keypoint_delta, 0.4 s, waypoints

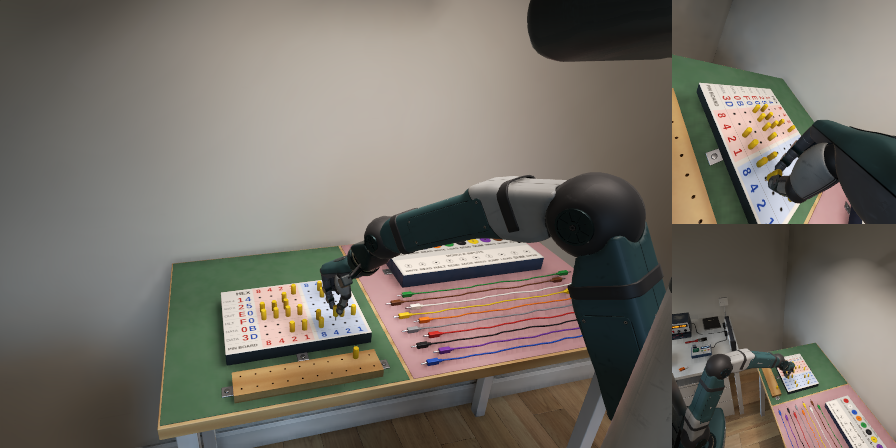R 16 597 796, 0 100 -1, -63 1 78, 0, tips 15 35 124, 16 56 125, 6 44 66. Camera 692, 1 45 89, 100 -3 0

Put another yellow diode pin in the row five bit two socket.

R498520518495500504501500498t501514495i502486495m500500497
